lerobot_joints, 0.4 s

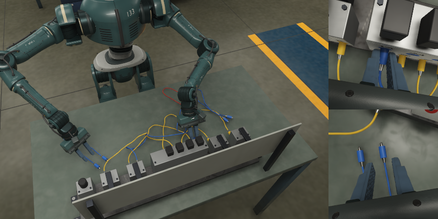R joints 94 58 -123 95 87 -30 5, 536 -283 68, 41 28 -87, 56 -83 0, 28. L joints 66 32 -74 81 46 -70 51, 631 177 105, 51 2 -86, 2 -100 -2, 13. Torso joints 483. Base. Camera 1151 -148 1056, -59 21 -78, 34 94 0
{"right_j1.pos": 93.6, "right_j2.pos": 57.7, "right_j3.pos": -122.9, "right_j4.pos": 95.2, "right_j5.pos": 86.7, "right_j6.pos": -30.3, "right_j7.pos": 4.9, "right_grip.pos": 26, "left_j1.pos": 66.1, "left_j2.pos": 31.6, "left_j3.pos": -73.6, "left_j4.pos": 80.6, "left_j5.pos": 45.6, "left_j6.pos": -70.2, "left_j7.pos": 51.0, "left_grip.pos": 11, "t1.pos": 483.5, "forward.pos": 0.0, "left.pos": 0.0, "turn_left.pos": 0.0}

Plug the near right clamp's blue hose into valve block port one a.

{"right_j1.pos": 90.7, "right_j2.pos": 55.3, "right_j3.pos": -122.8, "right_j4.pos": 92.8, "right_j5.pos": 84.2, "right_j6.pos": -27.4, "right_j7.pos": 8.3, "right_grip.pos": 26, "left_j1.pos": 66.2, "left_j2.pos": 31.5, "left_j3.pos": -73.7, "left_j4.pos": 80.8, "left_j5.pos": 45.7, "left_j6.pos": -70.9, "left_j7.pos": 51.1, "left_grip.pos": 25, "t1.pos": 483.6, "forward.pos": -0.1, "left.pos": 0.0, "turn_left.pos": 0.0}
